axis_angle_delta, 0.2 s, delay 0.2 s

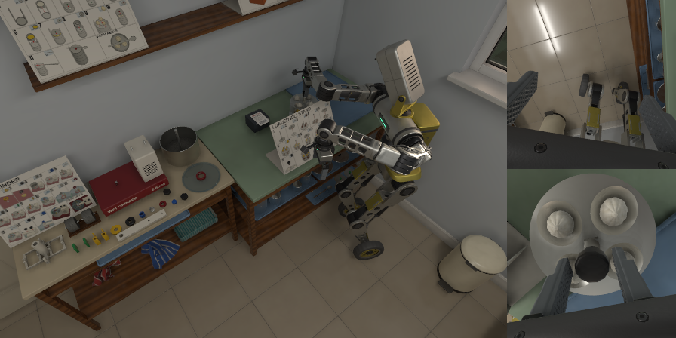R 362 -505 996, 7 0 -100, -3 -100 0, 44. L 490 231 1166, 0 0 -100, 0 -100 0, 110. Base. Camera 839 1038 2154, -6 -64 -76, -99 12 -3

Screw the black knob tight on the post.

right position: 0.0 0.0 -0.1; rotation: -0.03 0.14 0.99 29.7
left position: 0.0 0.0 0.0
base: 0.0 0.0 0.0
